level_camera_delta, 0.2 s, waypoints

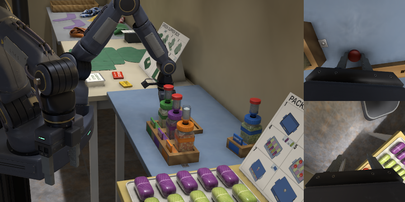R -185 505 785, 0 100 0, 47 0 88, 76. L 76 728 1583, 0 100 0, -6 0 100, 38. Base. Camera 742, 1 39 92, 100 -3 0

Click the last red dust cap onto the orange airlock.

R500500500 L500493500500500500489 B500500500
